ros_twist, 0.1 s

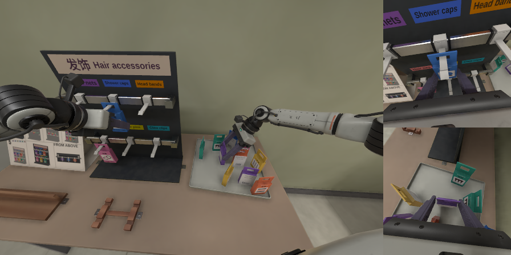R 519 -317 78, 15 48 -87, 96 -29 0, 73. L 598 117 290, 67 -27 -69, -37 -93 0, 57. Base. Head -18 38. Camera 152 -27 578, 75 -24 -62, -31 -95 0

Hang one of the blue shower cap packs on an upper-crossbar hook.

right_twist: {linear: {x: 0.000, y: 0.000, z: 0.000}, angular: {x: 0.00, y: 0.00, z: 0.00}}
right_gripper: {position: 0.053}
left_twist: {linear: {x: 0.000, y: 0.000, z: 0.000}, angular: {x: 0.00, y: 0.00, z: 0.00}}
left_gripper: {position: 0.074}
cmd_vel: {linear: {x: 0.000, y: 0.000}, angular: {z: 0.00}}
head: {pan: 0.00, tilt: 0.00}
